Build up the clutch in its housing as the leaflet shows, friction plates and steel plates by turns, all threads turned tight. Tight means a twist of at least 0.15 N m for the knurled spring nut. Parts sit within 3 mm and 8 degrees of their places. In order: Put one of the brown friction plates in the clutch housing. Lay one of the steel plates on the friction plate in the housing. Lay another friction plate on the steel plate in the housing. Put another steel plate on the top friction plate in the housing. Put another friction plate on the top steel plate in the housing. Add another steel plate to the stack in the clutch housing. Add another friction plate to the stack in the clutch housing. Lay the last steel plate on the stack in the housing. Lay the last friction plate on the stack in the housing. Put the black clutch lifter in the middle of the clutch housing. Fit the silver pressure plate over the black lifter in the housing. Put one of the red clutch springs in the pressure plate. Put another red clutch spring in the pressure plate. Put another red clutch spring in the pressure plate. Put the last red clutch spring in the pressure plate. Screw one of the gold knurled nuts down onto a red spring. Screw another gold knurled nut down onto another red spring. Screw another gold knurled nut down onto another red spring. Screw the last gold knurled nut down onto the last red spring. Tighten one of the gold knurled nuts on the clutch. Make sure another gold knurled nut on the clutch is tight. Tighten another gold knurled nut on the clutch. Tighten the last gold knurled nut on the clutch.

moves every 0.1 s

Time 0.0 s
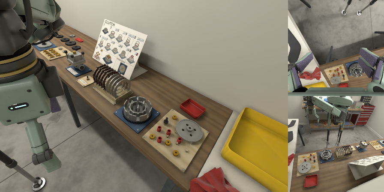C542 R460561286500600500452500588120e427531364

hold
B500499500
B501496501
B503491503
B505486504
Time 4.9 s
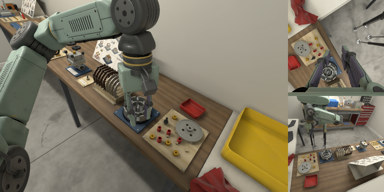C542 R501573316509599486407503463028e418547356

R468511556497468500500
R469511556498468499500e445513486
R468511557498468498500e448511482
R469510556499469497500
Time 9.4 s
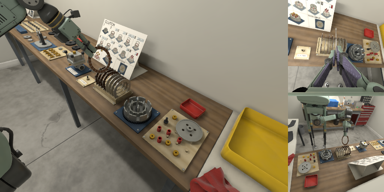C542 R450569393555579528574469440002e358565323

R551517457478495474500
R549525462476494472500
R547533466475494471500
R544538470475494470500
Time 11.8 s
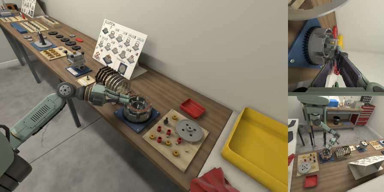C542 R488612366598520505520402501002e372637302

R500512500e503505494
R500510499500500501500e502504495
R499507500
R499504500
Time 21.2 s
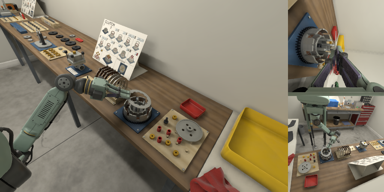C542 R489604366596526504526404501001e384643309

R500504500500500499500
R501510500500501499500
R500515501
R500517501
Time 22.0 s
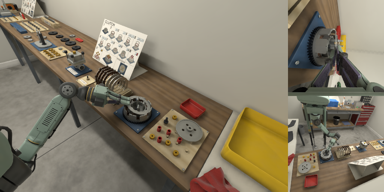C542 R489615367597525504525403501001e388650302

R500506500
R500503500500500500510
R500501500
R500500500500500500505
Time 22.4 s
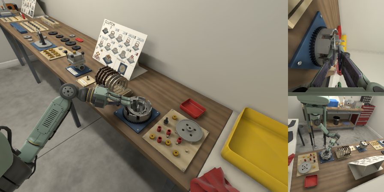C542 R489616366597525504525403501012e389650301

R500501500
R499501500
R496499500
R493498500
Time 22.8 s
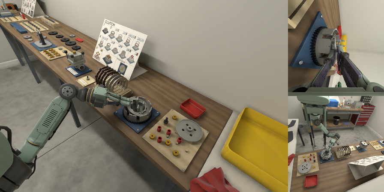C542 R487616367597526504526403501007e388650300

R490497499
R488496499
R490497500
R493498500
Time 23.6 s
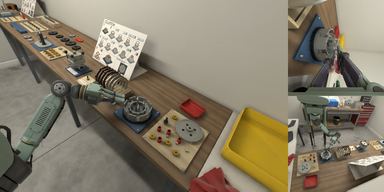C542 R483610366597523505523403501007e386649300

R499485499
R499490499500500498500
R500495500
R500498500
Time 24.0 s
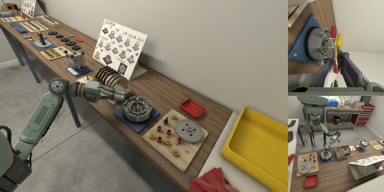C542 R482606366598521505521402501007e385648301

hold
hold
R490493509505502507504
R480484520511505516500
R471475529516508523500e467436554
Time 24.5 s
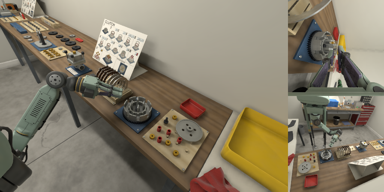C542 R478603370595531503531405493011e379639309

R467471535519510528500e472423556
R466474538520510530500e479419549
R465480541520510531500e487422539
R466490545521510531500
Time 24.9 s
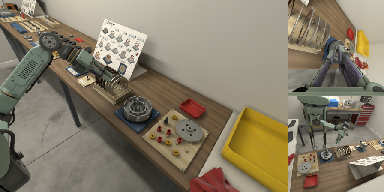C542 R464592385574567504563432462011e370607330

R467497549522510532500
R470505548521509531500
R471507548520509531500
R477507538516507525500
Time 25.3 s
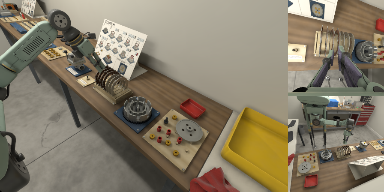C542 R451592406540589520576480438011e372584339

R482505528512505518500
R490504515507503510500
hold
hold
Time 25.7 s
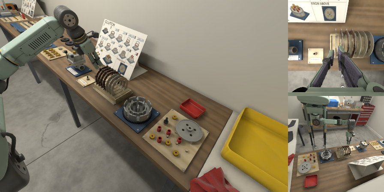C542 R446593413526593528574500432011e373578340

hold
hold
hold
R500501500
hold
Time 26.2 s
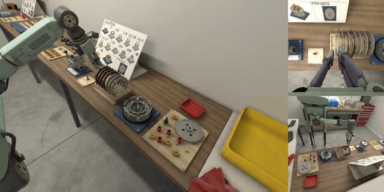C542 R446594413526592528574500433011e373578340

R500501500
hold
hold
R501505502501500499500
R503510504
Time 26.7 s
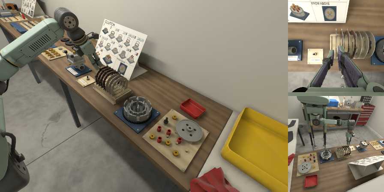C542 R446595414526592529574500433011e372579340

R504514505
R505516505
R504516504
R503512503
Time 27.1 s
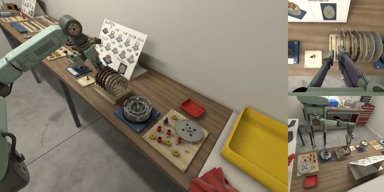C542 R448601416527592529574500433011e373583340

R502507502
R501504501500500500489
hold
R500500500500500501500
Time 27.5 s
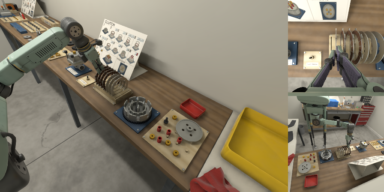C542 R449603416527592529574500433003e374584341

hold
hold
hold
hold
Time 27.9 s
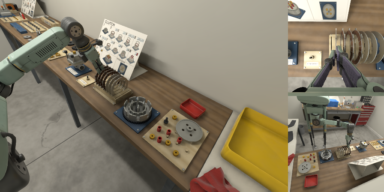C542 R449603416526592529574500433002e374583341

R499499501
hold
R499499500500500500500
R500499500
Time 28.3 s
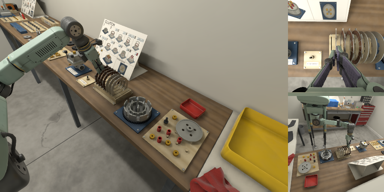C542 R449603416526592528574500433002e374583341

hold
R500497500
R499486499
R497471497501500499500
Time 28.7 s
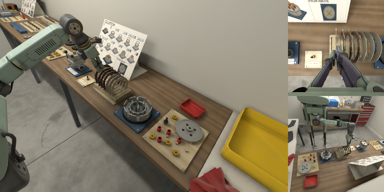C542 R448599416526592529574500433002e374582341

R491457490504500497500
R485448483506500495500
R481444479507500493500e482491484
R483447477506500492500
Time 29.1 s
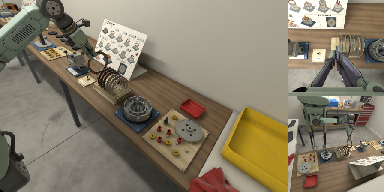C542 R442577409533587537574500433002e368576336

R497459470501498488500
R515474464494497483500
R532492461486496479500
R544504459481495476500
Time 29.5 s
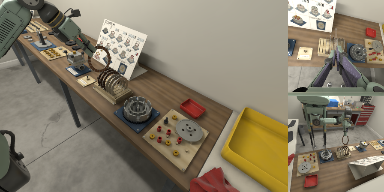C542 R450568394553580530575474439002e365579333

R549513459478495474500
R549519460476494472500
R545527466476494472500
R543534470476494472500
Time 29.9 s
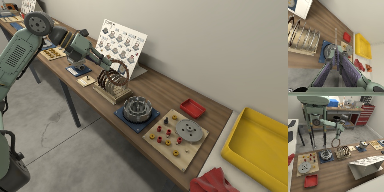C542 R471579377581557511557425465002e369606330

R542538473476494471500
R540540475476494472500
R533544479479495476500
R525546484483496481500
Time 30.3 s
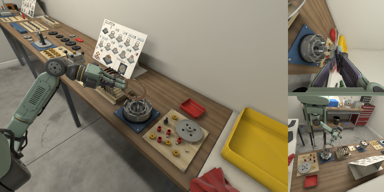C542 R484595368595530505530405493002e378633318

R516538490489498487500
R508527495494499493500
R503515498
hold
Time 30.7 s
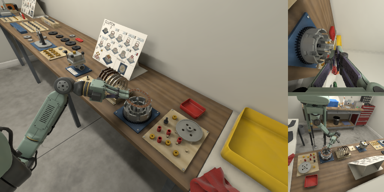C542 R488604366598520505520402501002e389649305

hold
R499500500500500500500
hold
R500501500
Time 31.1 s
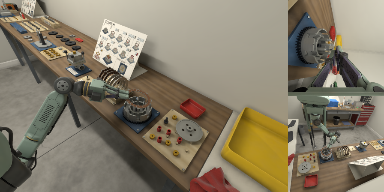C542 R488604366598521505521402501002e388648305

R501504500
R501509500500499500500
R500514500
R500517500
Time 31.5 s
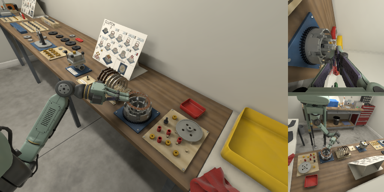C542 R488610366598521506520402501002e391652300

R500516500
R500513500500500500500
R500511500
R500509500
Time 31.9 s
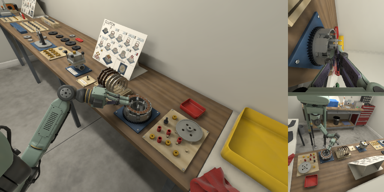C542 R488614366598520506520402501002e394654298

R500506500
R500503500500500500510
R500502500
hold
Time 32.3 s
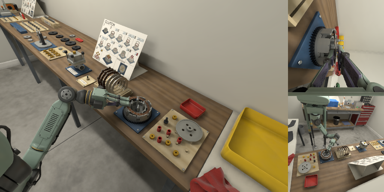C542 R488615366598520506520402501014e395655296

R499500500
R499502500500500501500
R496501500500500501492
R492499500
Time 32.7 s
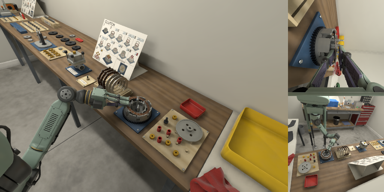C542 R486615366598520506520402501011e394655296

R489498500
R488497499
R490498499
R493497500
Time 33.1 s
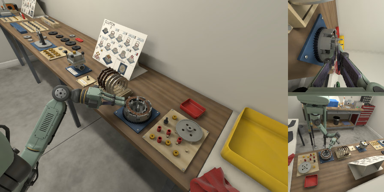C542 R482614366598521506521402501005e393655295

R497493500
R499488500500501500500
R502488500
R505492500
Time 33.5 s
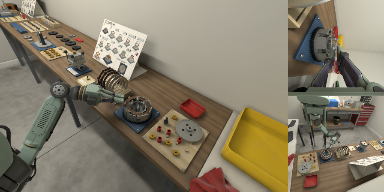C542 R482610366598521505521402501005e390652298

R509498501
R511503501
R509507500
R505510500
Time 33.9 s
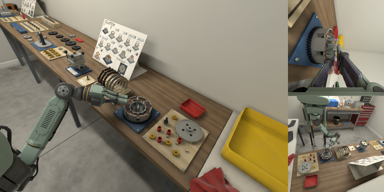C542 R486612366598521505521402501005e392652299

R501510501
R500508500
R500505500
R499501500
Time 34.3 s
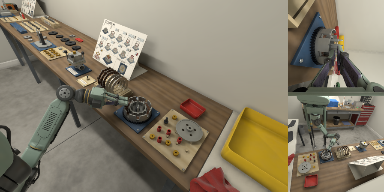C542 R486615366598520505520402501005e394654297

R496494500
R493487499
R491482499
R491481499
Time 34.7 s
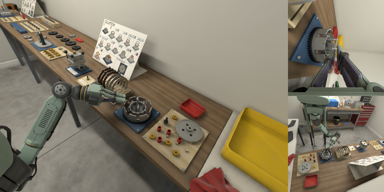C542 R483609366598521505521402501005e390652299

R494485500
R496491500
hold
hold
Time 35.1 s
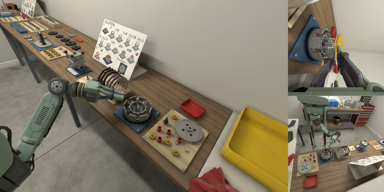C542 R482606366598521505521402501005e388650301

hold
R496492505505503508506
R492483509510506516500
R489475513515508523500e468439557
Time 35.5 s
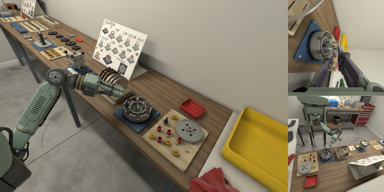C542 R480601368594535502535407490011e381641309

R488472516518509527500e474428559
R488474519521510530500e481420555
R488481521521510531500e490422545
R490492524521510532500
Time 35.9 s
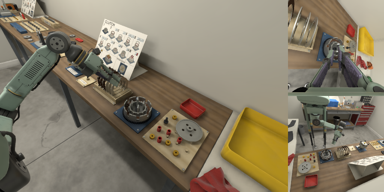C542 R474592377570571506567438458011e373609332

R492501527521510531500
R493507528521510531500
R493509527520510529500
R495508522516508524500
